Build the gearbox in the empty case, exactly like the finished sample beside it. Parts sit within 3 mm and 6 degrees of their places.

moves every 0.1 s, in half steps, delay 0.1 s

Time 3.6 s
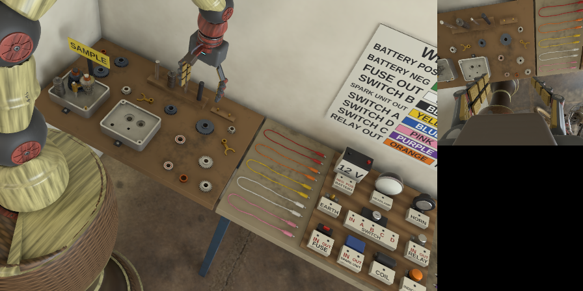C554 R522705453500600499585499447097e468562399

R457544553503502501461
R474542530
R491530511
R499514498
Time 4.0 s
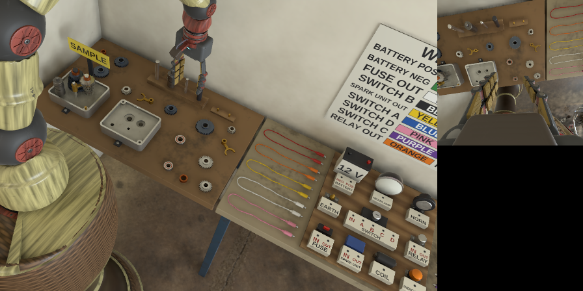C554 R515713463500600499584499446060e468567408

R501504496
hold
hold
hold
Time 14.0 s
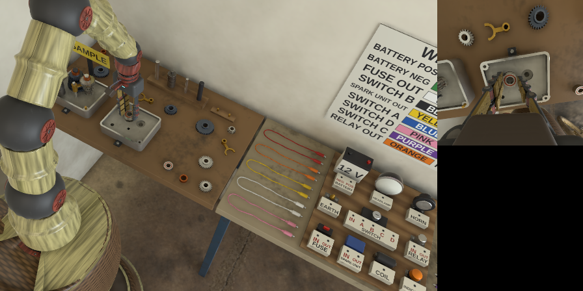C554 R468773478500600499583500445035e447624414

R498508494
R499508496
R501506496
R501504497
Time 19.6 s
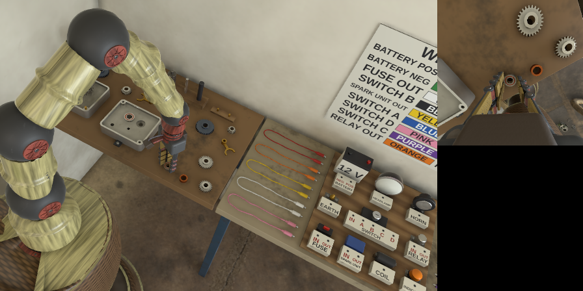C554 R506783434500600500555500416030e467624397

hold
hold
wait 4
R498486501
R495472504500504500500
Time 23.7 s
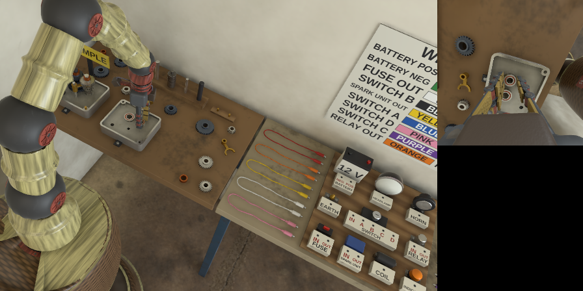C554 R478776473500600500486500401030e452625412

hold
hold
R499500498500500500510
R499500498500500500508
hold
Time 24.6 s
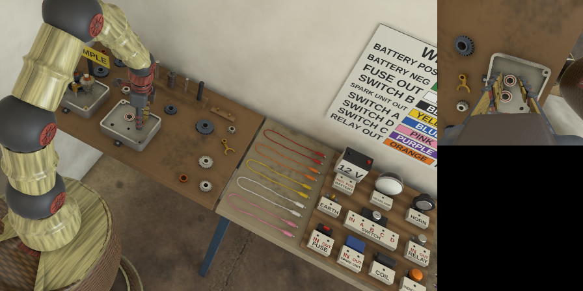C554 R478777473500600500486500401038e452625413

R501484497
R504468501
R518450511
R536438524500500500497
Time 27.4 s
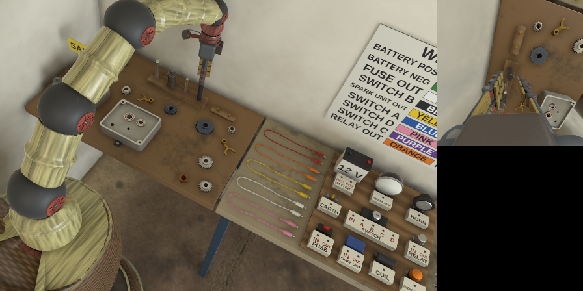C554 R529752511500600500485500401035e475641430

hold
R501508496
R501520496
R501540496
R501548497
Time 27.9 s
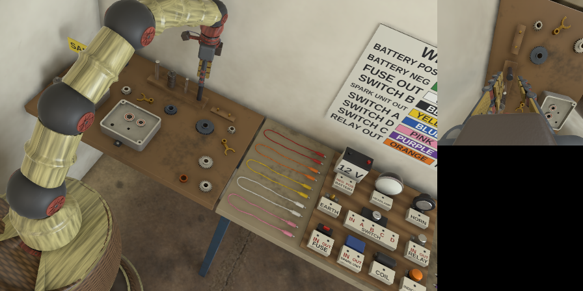C554 R529754511500600500485500401035e476642431

R499546496
R499530498
R499512498
hold
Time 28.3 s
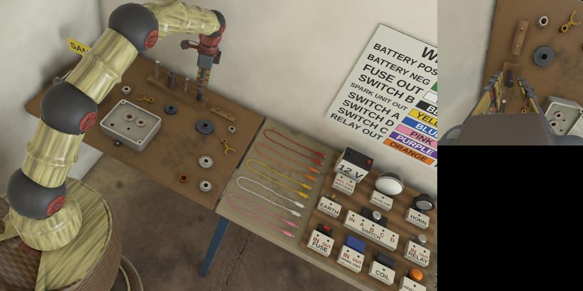C554 R529764511500600500485500401035e477646433

hold
R499496496500500500465
hold
hold
hold
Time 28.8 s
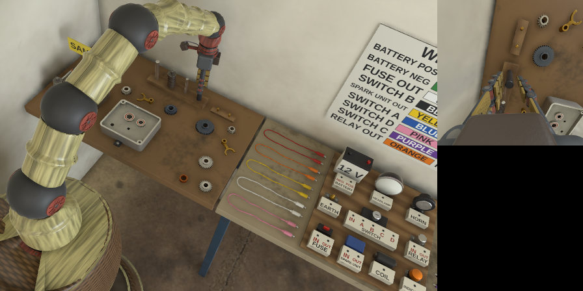C554 R529764511500600500485500401035e477646433

hold
hold
hold
hold
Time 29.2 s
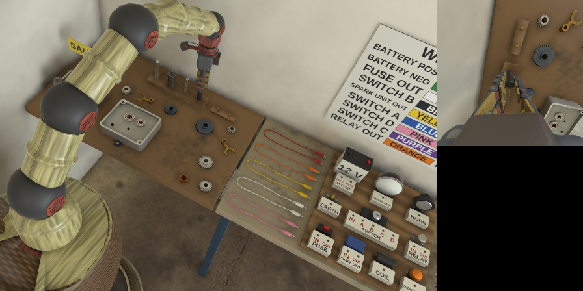C554 R529764511500600500485500401018e477646433

hold
hold
hold
hold
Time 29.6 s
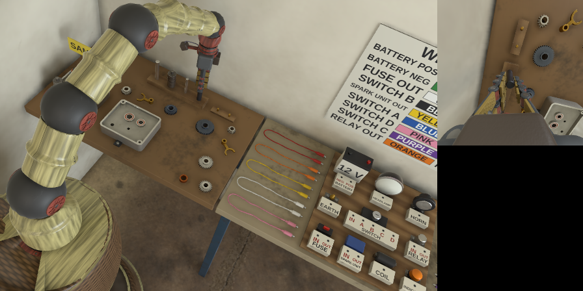C554 R529764511500600500485500401017e477646433

hold
R501496497
R504498499
hold
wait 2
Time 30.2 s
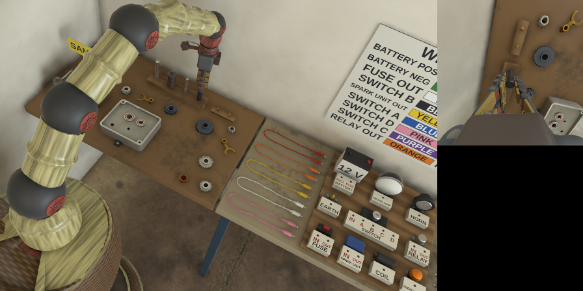C554 R530764511500600500485499401017e478646433

R499484496
R499468496
R494442494
R481428488
R452426470
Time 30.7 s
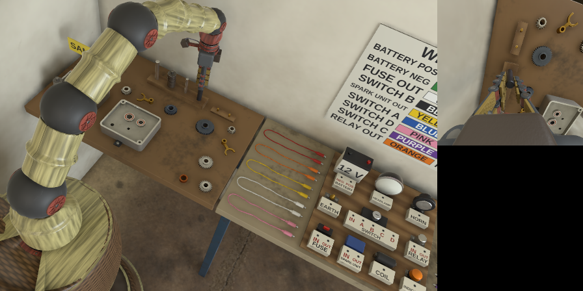C554 R529757511500600500485500401017e475641430

R424440457
R406456448
R399468446
R398478444
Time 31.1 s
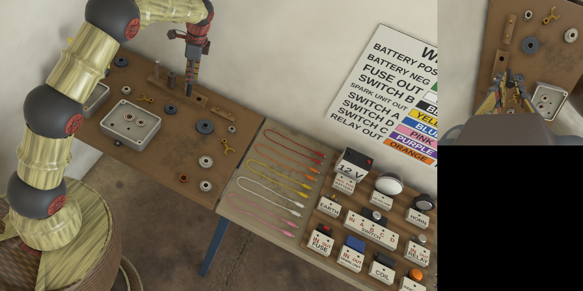C554 R513747502501600500485500401017e463628419

R398484444
R400488444
R400490444
R400496444
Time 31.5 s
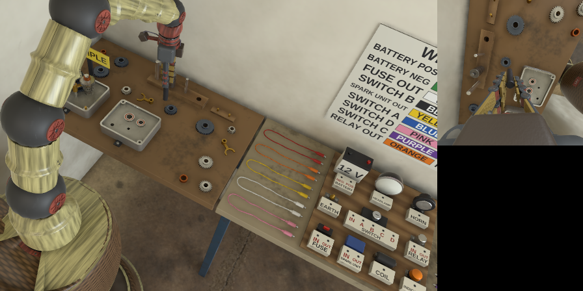C554 R492744491501600500485500401017e451619408

R400504444
R408516447499500503500
R420526453
R450530471
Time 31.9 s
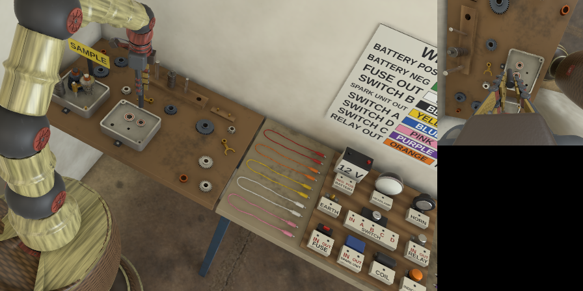C554 R472747480501600500485500401017e443615400

R478528486
R496516495
hold
R499494496
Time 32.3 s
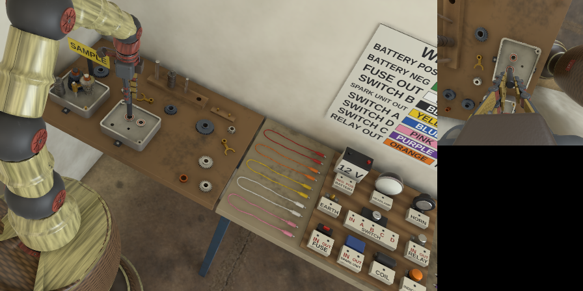C554 R467752478500600499485499401017e443616401

hold
hold
hold
hold
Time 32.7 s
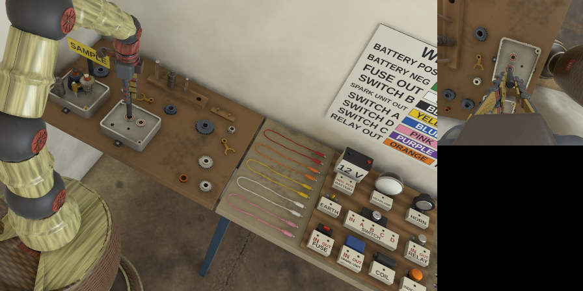C554 R467752478500600499485499401017e442616401

hold
hold
R499500498
R499504498499500498500
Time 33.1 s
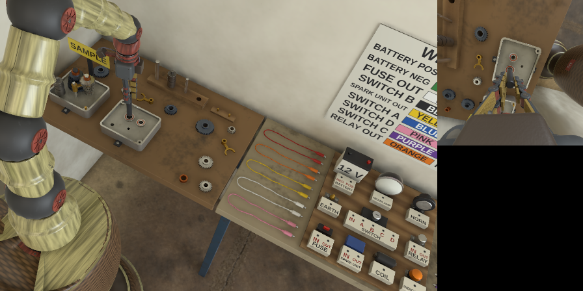C554 R467752478500600499485499401017e442616401

R499508498
R499508498
R501508497500500500500
R501506497
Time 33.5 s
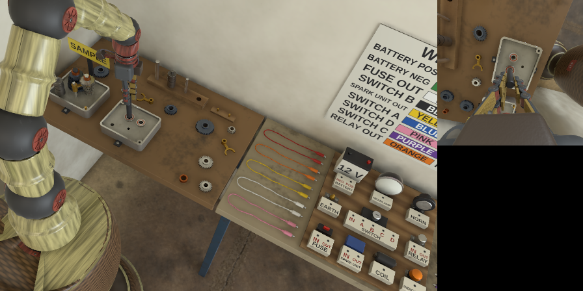C554 R467755478500600499485499401017e443617403

R501506497
R501506497
R501506496
R501506496
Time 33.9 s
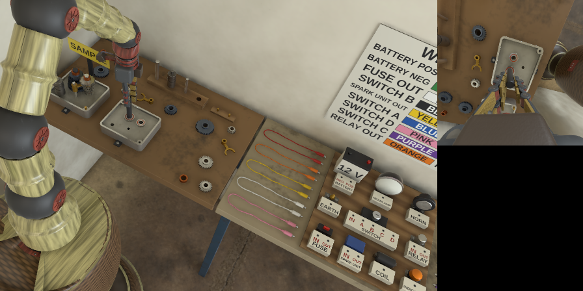C554 R467757478500600499485499401017e443618404

R499506498
R499506498
R501506497
R501508497500500500500
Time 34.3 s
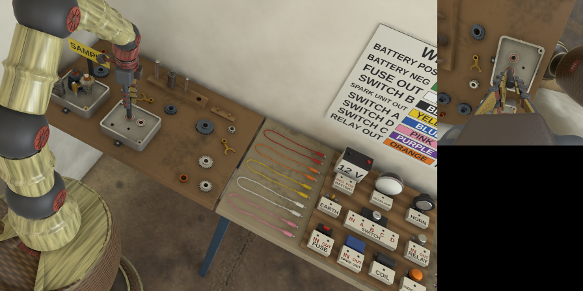C554 R467759478501600499485499401017e443619405

R501508497
R501506497
R501506497
R501506497
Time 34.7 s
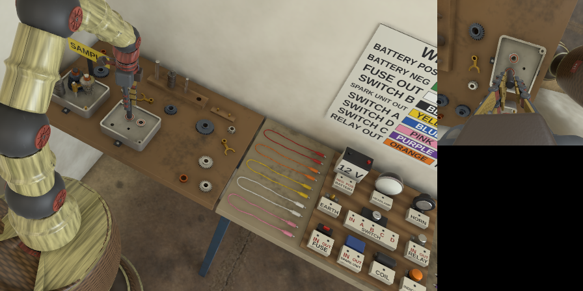C554 R467762478500600498485499401017e444620407

R501504497
R501500497
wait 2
R499500496500500500510
R499500498500500500507
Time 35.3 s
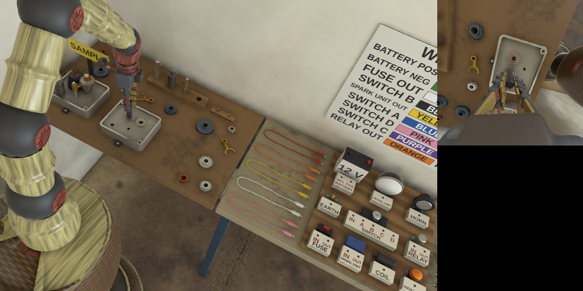C554 R467763478500600499485499401017e444620408

hold
hold
hold
R501496496
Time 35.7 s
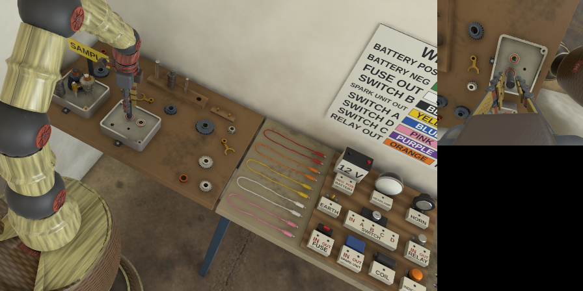C554 R467763478500600498485498401026e444620408

R501488496
R501476496
R503454501
R505430509
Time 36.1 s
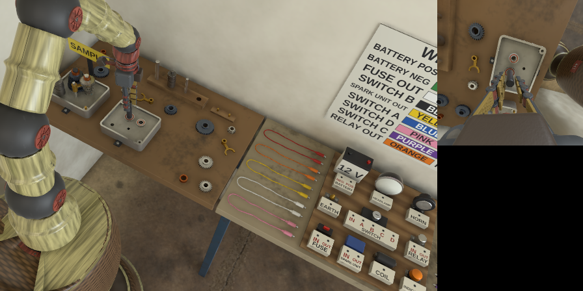C554 R467759478500600499485499401024e443619405

R513420531500500500506
R526432563
R536454591
R540474605500500500500
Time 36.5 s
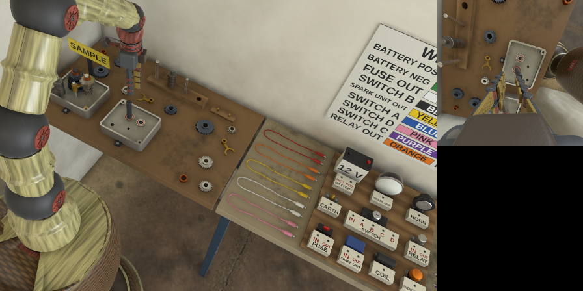C554 R470746487501600499485499401024e443617405

R541484606
R540488603
R540494603
R540502605504500501500
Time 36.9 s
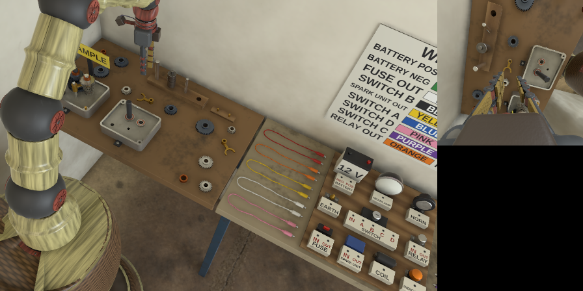C554 R480743512500600498485498401030e450627424

R538516599
R535528588
R524536564
R514534533
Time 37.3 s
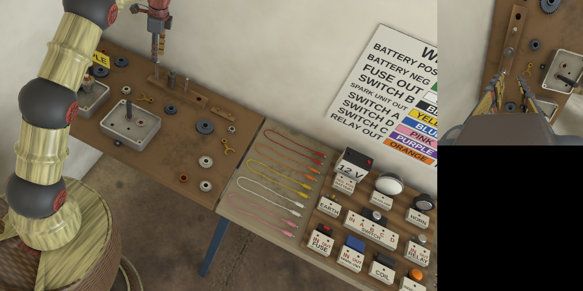C554 R486748529500600499485499401030e455637436

R503522509
hold
hold
hold
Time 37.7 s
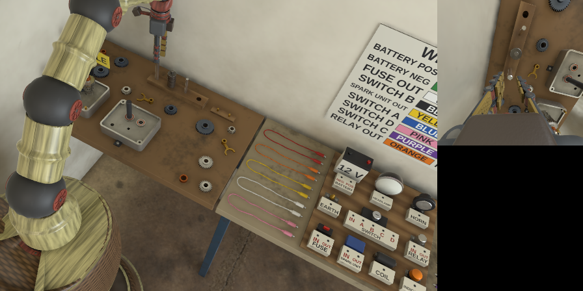C554 R487752532500600500485500401030e456642440

R501500497
hold
hold
R501496496
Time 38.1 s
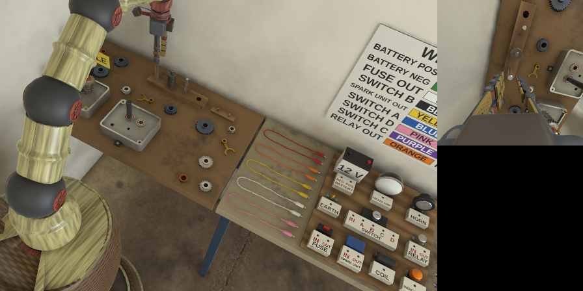C554 R487752532500600500485500401030e456642440

hold
R501498497
hold
hold
R501506496
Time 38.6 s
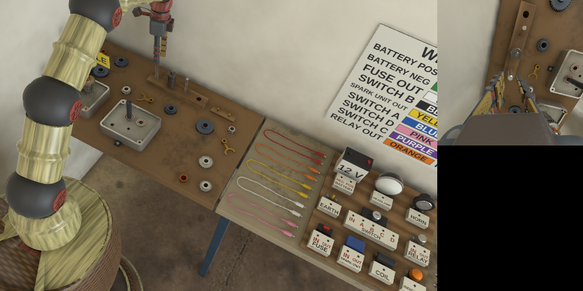C554 R487753532500600500485500401030e456642440

R500518494
R498538494
R499550498
R499546498
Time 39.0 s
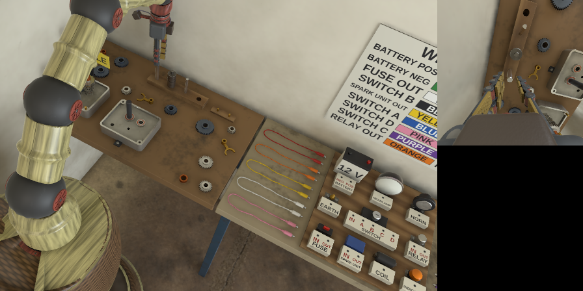C554 R487758532500600500485500401030e457645442

R501530497
R501510496
hold
hold
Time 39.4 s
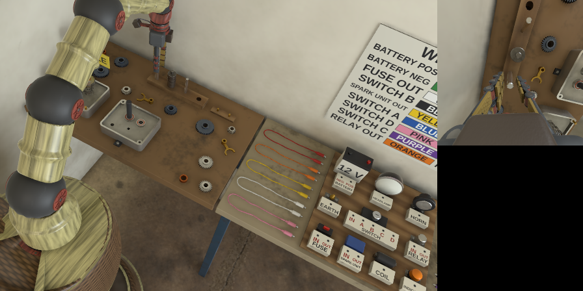C554 R487765532500600500485500401030e457646443

R501496497500500500470
hold
hold
hold
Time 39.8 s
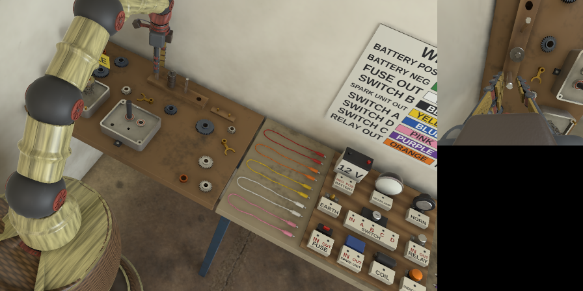C554 R487765532500600500485500401030e457647443

hold
hold
hold
hold
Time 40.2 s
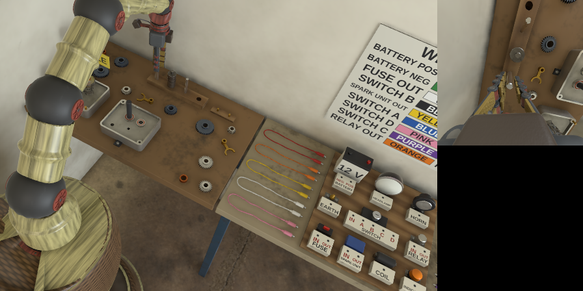C554 R487764532500600500485500401014e457646443

hold
hold
hold
hold
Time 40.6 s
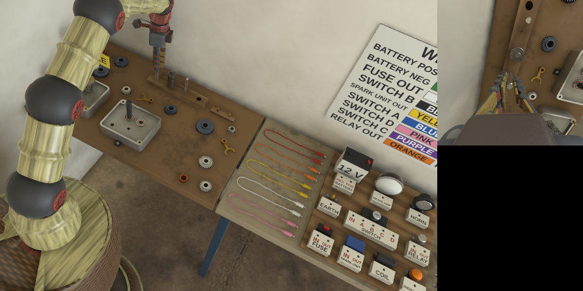C554 R487765532500600500485500401013e457646443

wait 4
R499494498
hold
hold
R501484496
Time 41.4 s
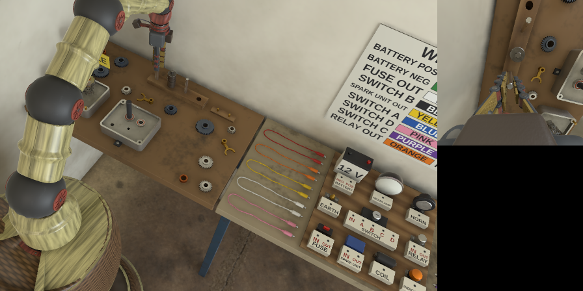C554 R487764532500600500485500401013e457646443

R501470496
R500448494
R499434485
R496430459
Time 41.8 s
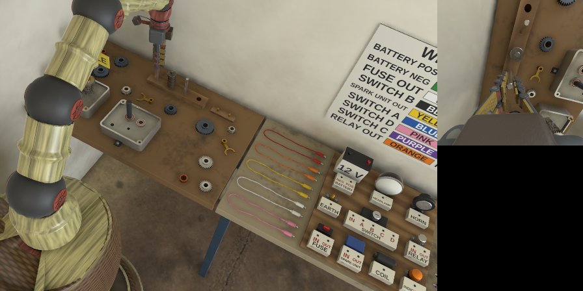C554 R487760532500600500485500401013e457644441

R491438431
R487452407
R486464399
R487478395
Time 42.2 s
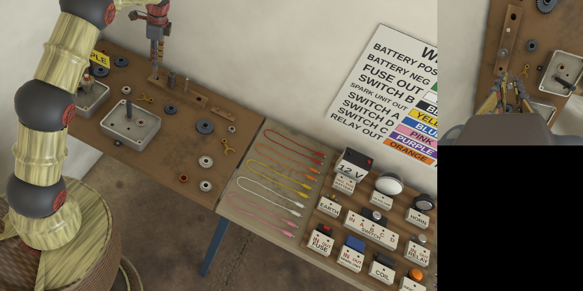C554 R485747517500600501485501401013e453629425

R487484395
R487488395
R485490395
R484498393
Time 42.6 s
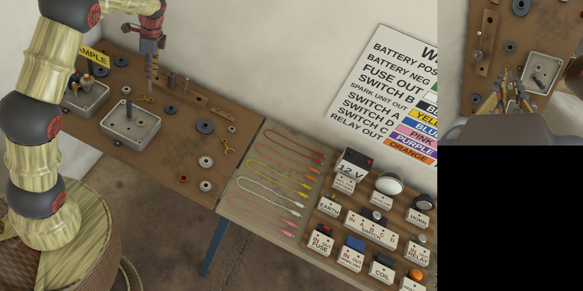C554 R482745496500600500485501401013e449620410

R485504395
R487518407
R491528425
R494532453
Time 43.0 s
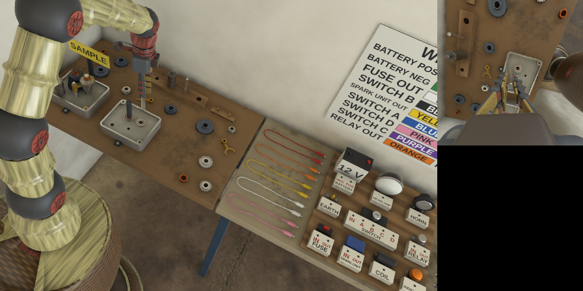C554 R479746478500600501485501401013e446616399

R499526479
R500514494
hold
hold
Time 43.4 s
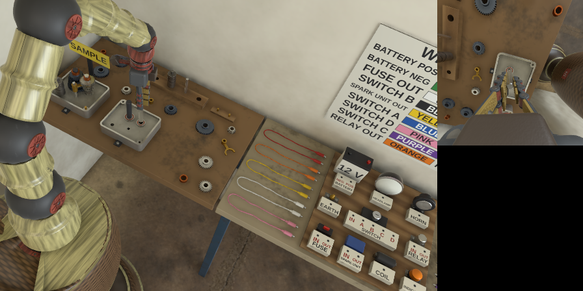C554 R478753472500600499485499401013e446616399

hold
hold
hold
hold
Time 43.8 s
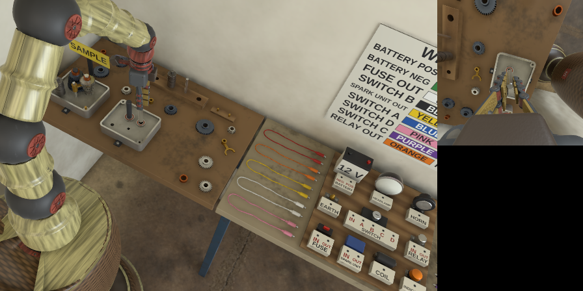C554 R478752472500600500485500401013e446616398

hold
hold
R501500497
R501506497
R502508499501500502500
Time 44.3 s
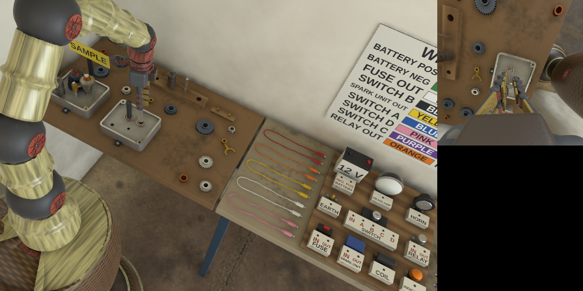C554 R478753472500600500485500401013e446616399

R502508499
R501508497
R501508496
R499506496
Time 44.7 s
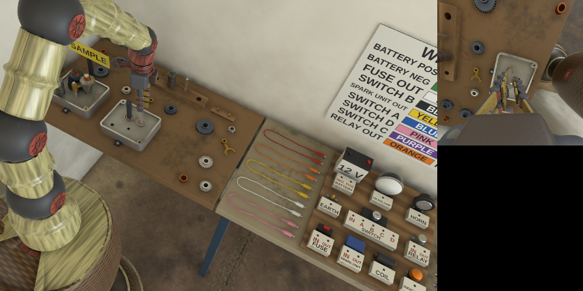C554 R479756473499600500485500401013e447617400

R499506498
R501508497
R501508497
R501508497
